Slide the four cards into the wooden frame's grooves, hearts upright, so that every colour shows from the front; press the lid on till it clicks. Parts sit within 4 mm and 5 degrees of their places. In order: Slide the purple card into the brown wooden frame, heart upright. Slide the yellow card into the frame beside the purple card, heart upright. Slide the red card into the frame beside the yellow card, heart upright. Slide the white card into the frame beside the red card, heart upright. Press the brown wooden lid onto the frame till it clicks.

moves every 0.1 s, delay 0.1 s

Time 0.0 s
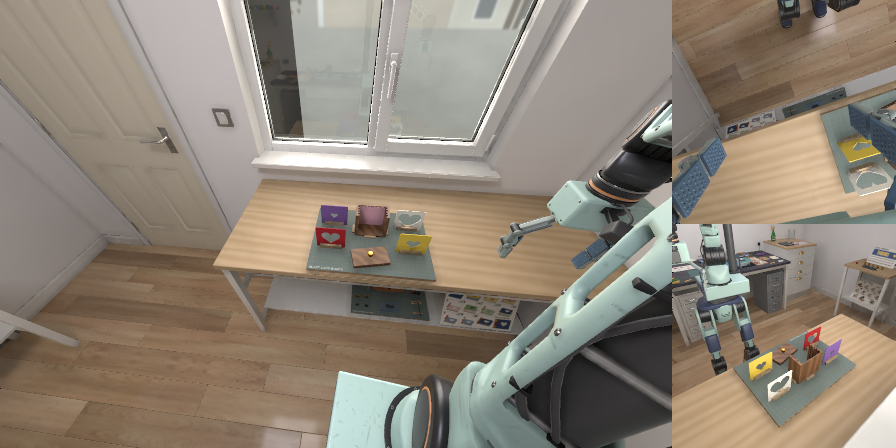C545 R612600326500600500402500518138e551501269

hold
B503503500
B511510500
B521518500
B529524500
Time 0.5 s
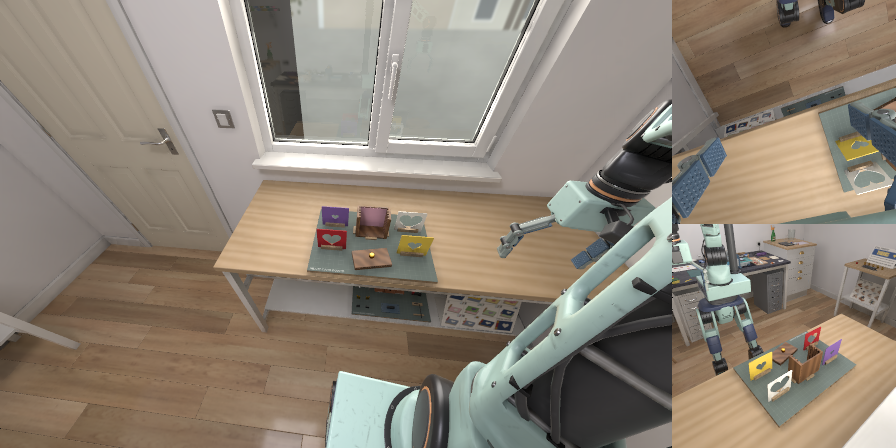C545 R612600326500600500402500518138e552501269

B531527500
B527524500
B519517500
B509507500
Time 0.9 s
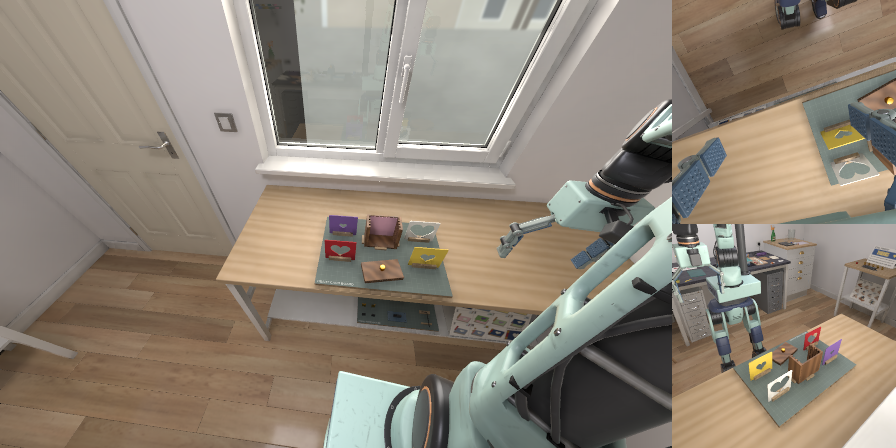C545 R612600326500600500402500518138e552501268

hold
hold
hold
hold
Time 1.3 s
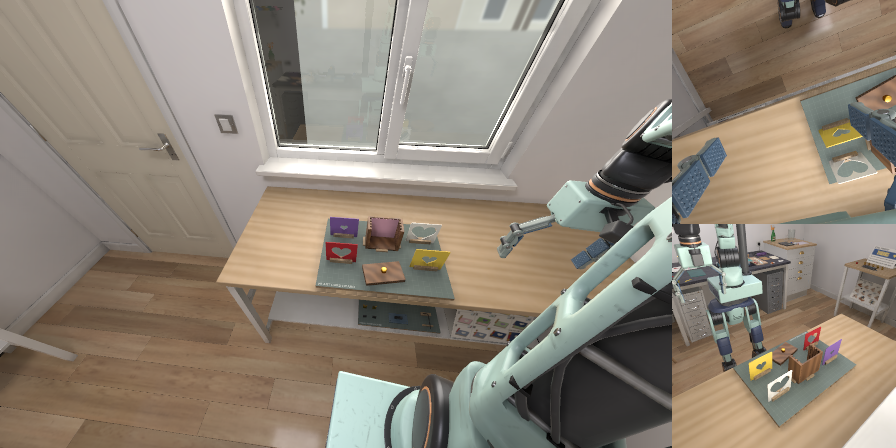C545 R612600326500600500402500518138e551501270

hold
hold
R495502505500502500460
R489504511500505500460
R479508519500508500460
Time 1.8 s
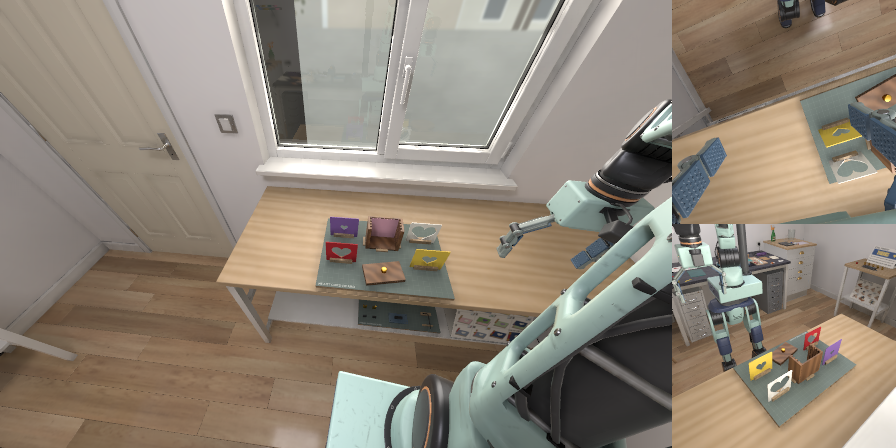C545 R611600327500600500402500519137e551501270

R470512527500512500460
R464514533500514500460
R461515536500516500468
R459516537500516500500
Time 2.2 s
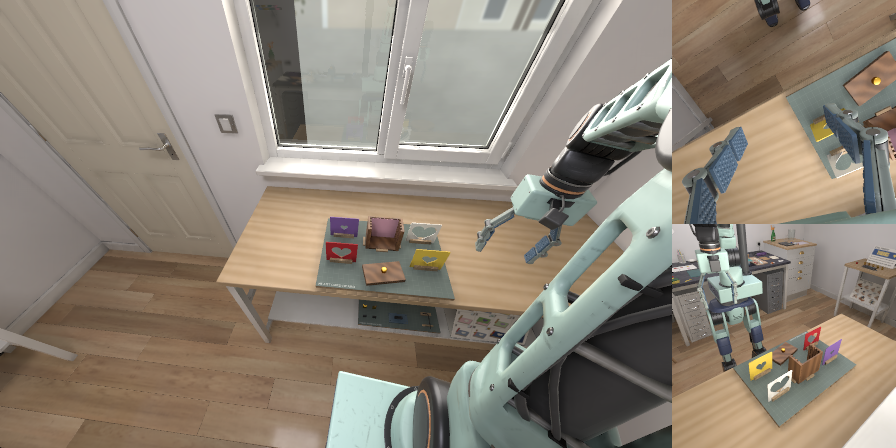C545 R599605337500600500406500535087e549501273

R460516538501516500500
R460515537501517501500
R460515537501517501500
R459516537501516500500
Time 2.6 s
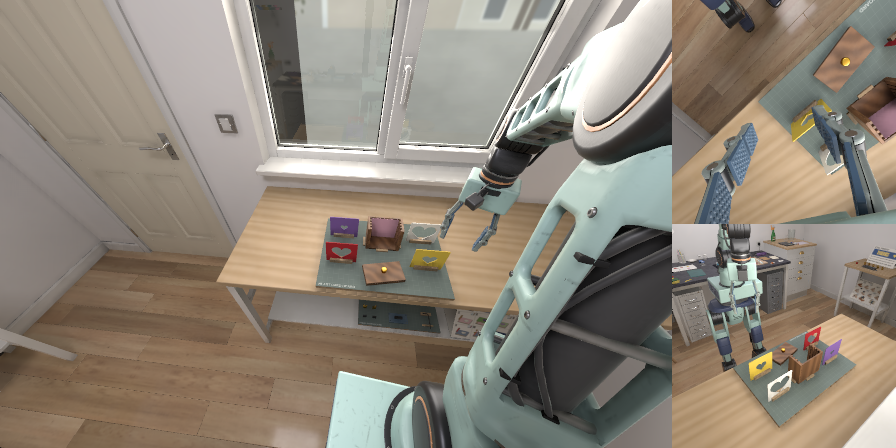C545 R582612353500600499418500557070e547504282

R460516537501516500500
R460515537501517500500
R460515537500517500500
R459515537501516501500
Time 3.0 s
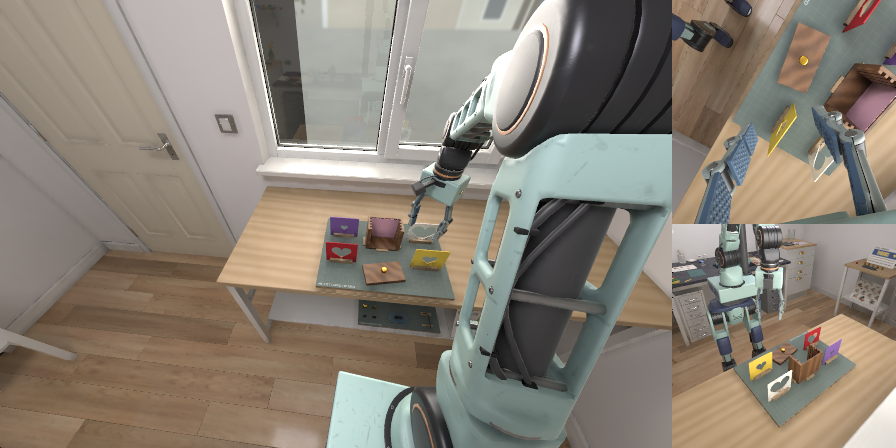C545 R564619369500600500435501576070e542508294

R460516537501516501500
R461515536501516500500
R460515537501516500500
R459515537501516500500
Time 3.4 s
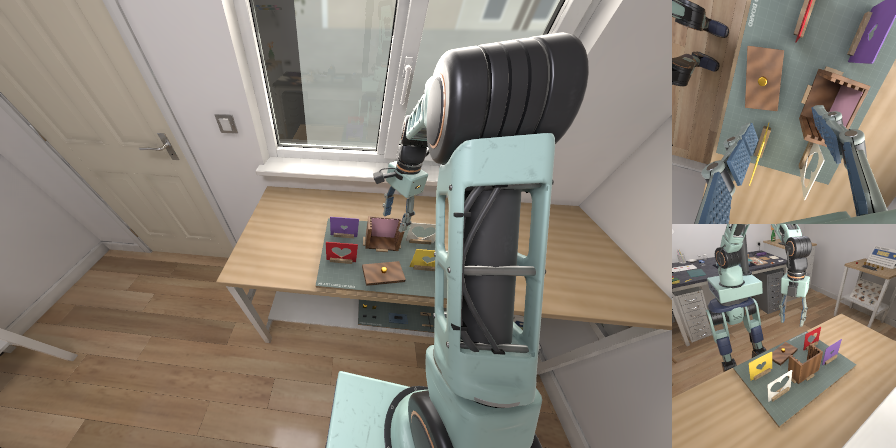C545 R546626385500600499455501589070e534517307

R460516537501517500500
R460516537501517500500
R460515537501516501500
R460516537501516501500
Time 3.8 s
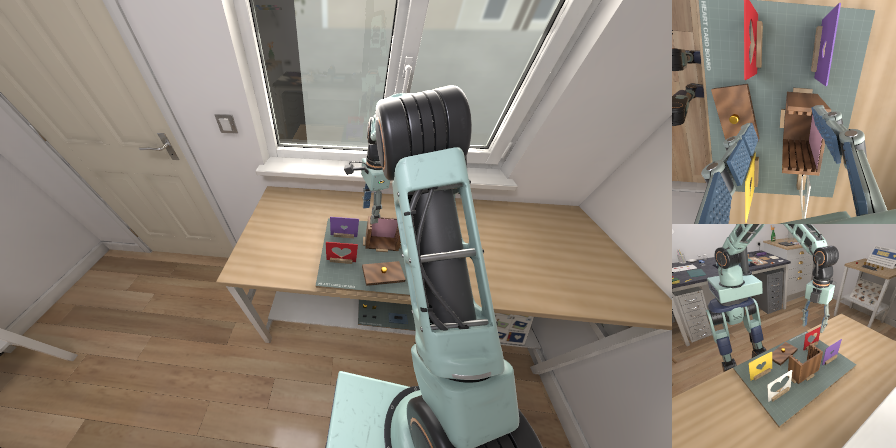C545 R526633402501600499482501598070e523534322

R462518535501516500500
R469525529502515500500
R477531521502513500500
R489528512501508501500
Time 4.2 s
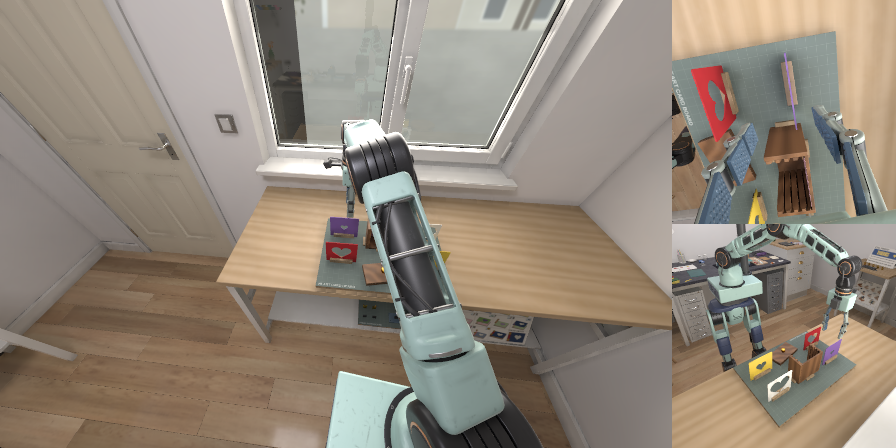C545 R512641414501600499502501600070e518548330

R497519506
R501508502
R501502500501500500500
hold
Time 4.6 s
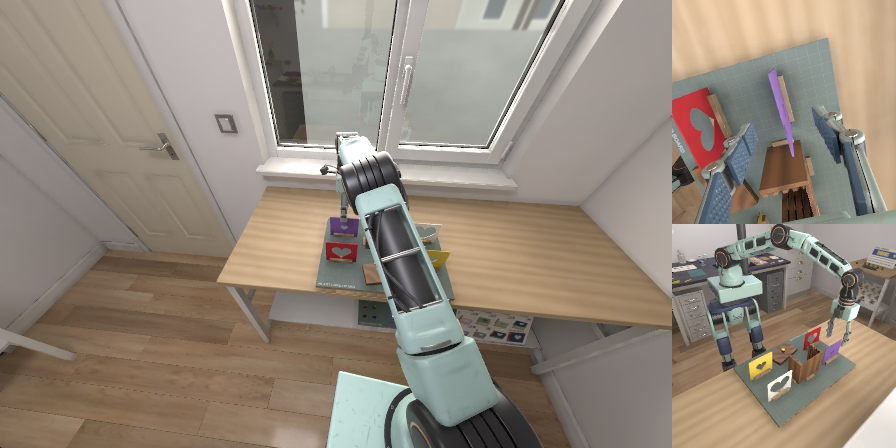C545 R509650418500600500509500600070e517556334

hold
hold
hold
R501508499500500500460
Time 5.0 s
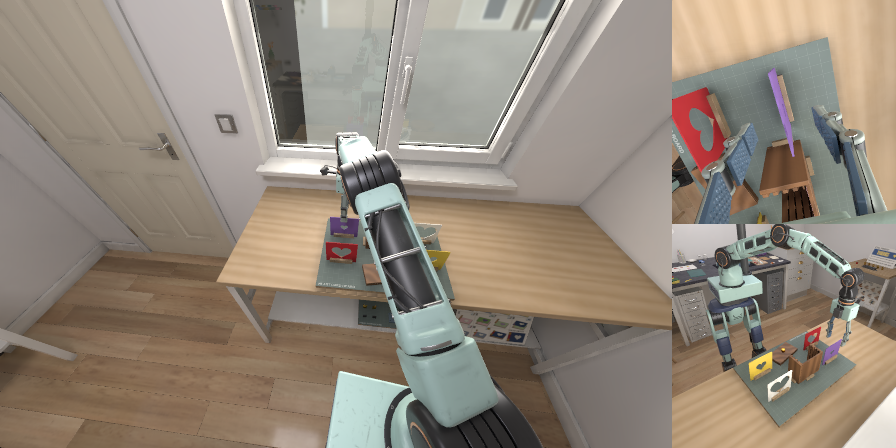C545 R509650418500600500510500600070e517556333

R501515498500500500460
R501517498500500500460
R500512499500500500460
R500507500500500500460
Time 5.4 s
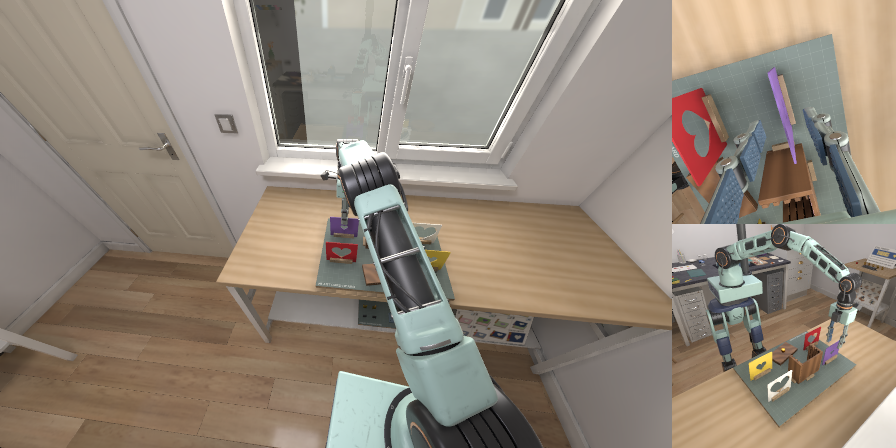C545 R509656417500600500510500600043e516557334

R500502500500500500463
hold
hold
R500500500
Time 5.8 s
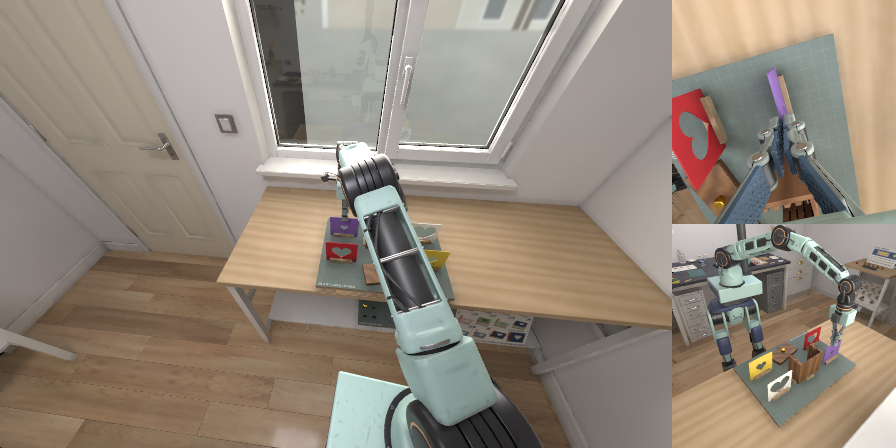C545 R509657417500600500510500600001e516558334

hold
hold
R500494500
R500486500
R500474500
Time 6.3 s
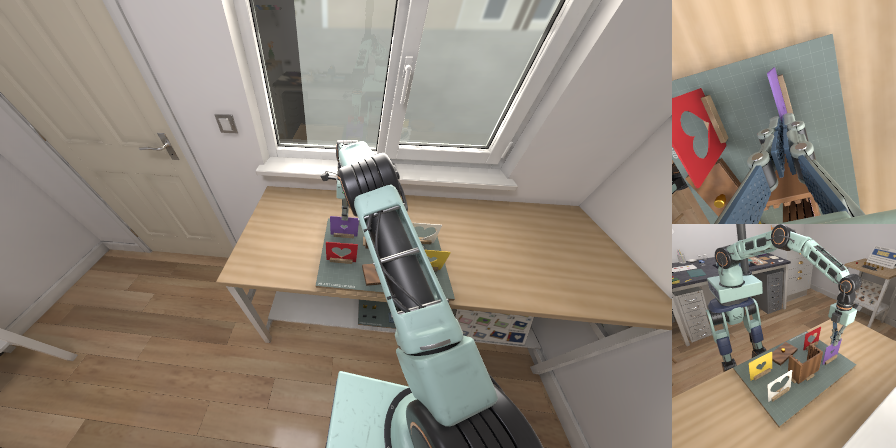C545 R509655417500600500510500600002e516557334

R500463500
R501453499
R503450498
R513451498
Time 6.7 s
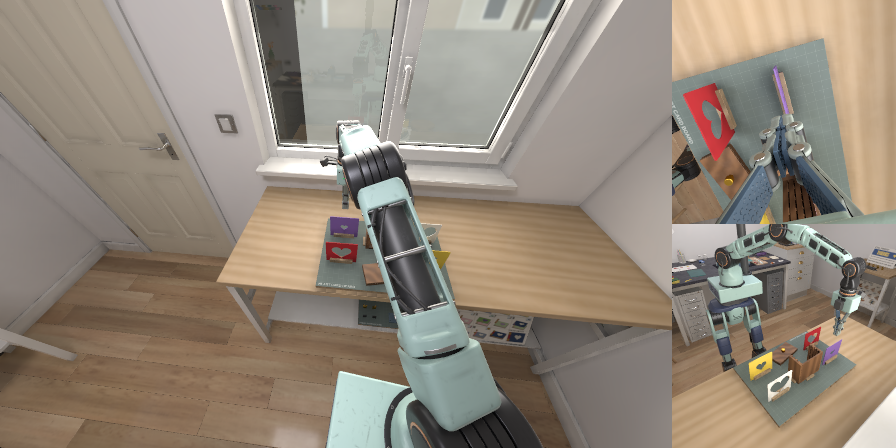C545 R510638417500600500509500600000e517551331

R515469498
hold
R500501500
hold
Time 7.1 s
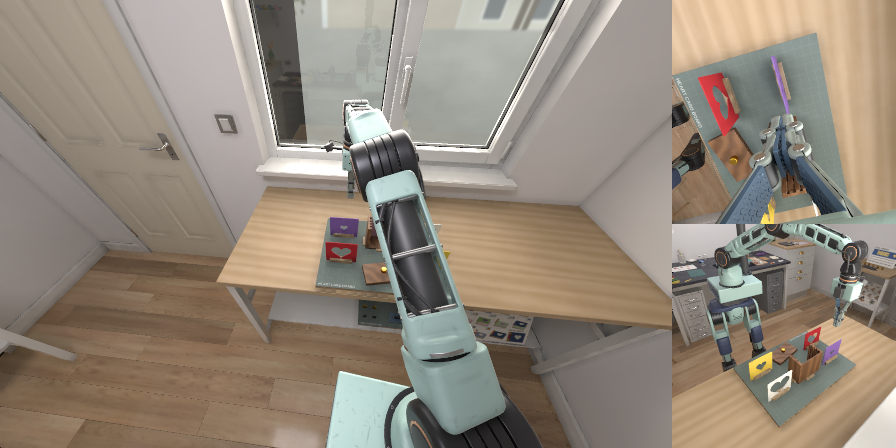C545 R514627417500600500510500600000e520545329

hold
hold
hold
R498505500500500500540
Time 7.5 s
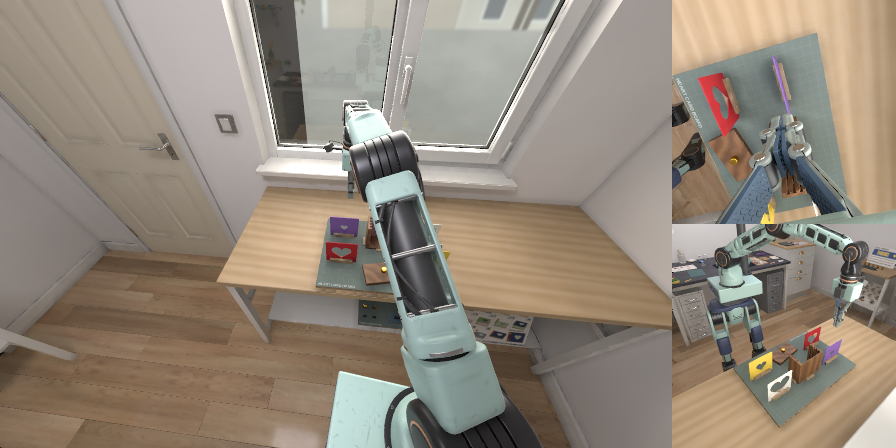C545 R514627417500600500510500600000e520546329

R496513501500500500540
R493525502500500500540
R491535502500500500540
R492540501500500500540
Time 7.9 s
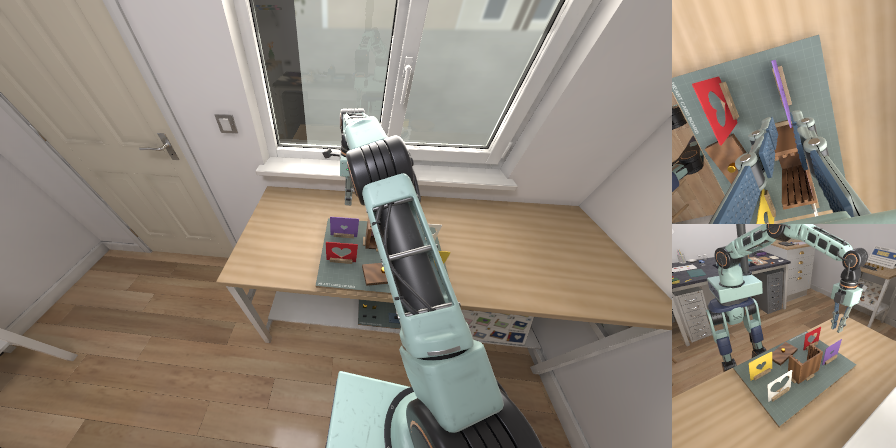C545 R511635417500600500510500600027e519548330

R495539501500500500535
R497529501
R499517501
R499508500
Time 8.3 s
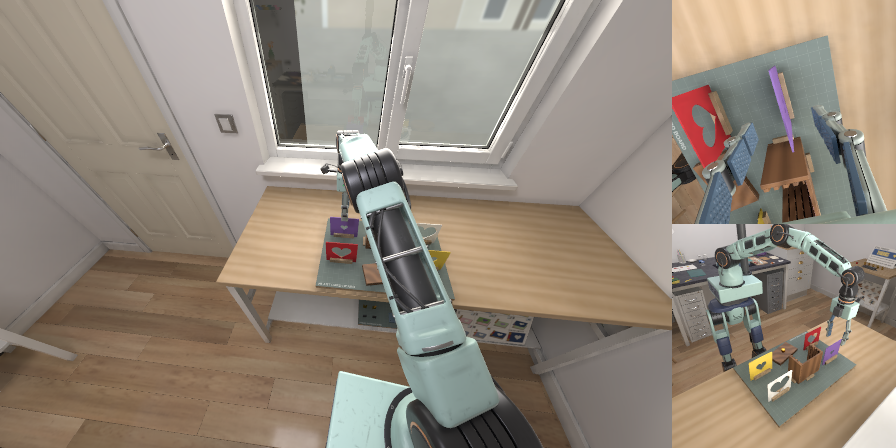C545 R509649417500600500510500600069e517554333

hold
R500500500
hold
R500501500500500500460
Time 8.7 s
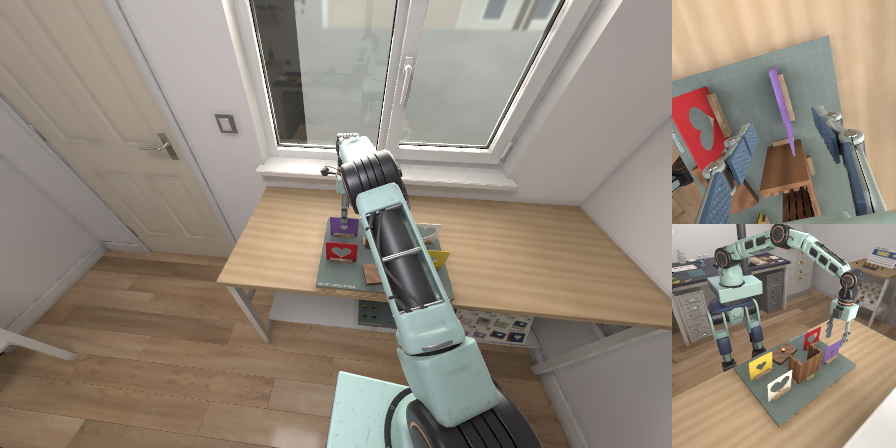C545 R509651417500600500510500600069e517555333

R500507500500500500460
R499513500500500500460
R499515499500500500460
R500512499500500500460
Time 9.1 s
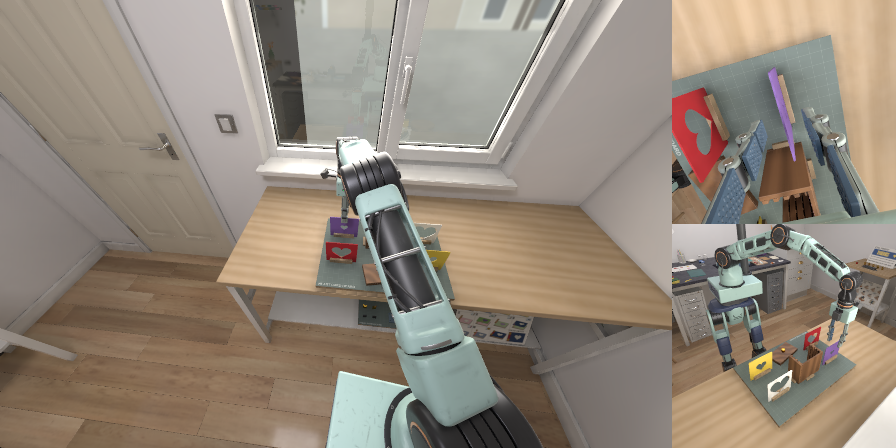C545 R509654417500600500510500600040e517556334

R500506500501500500467
hold
hold
hold
